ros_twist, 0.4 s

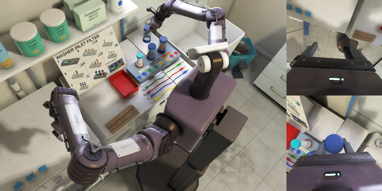R 634 -472 201, 46 22 -86, 44 -90 0, 54. L 438 366 326, 0 0 -100, 0 -100 0, 110. Base. Camera -34 510 1320, 28 -43 -86, -79 -61 5

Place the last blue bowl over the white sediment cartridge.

right_twist: {linear: {x: -0.017, y: 0.141, z: 0.077}, angular: {x: 0.01, y: 0.01, z: 0.74}}
right_gripper: {position: 0.040}
left_twist: {linear: {x: 0.000, y: 0.000, z: 0.000}, angular: {x: 0.00, y: 0.00, z: 0.00}}
left_gripper: {position: 0.110}
cmd_vel: {linear: {x: 0.000, y: 0.000}, angular: {z: 0.000}}
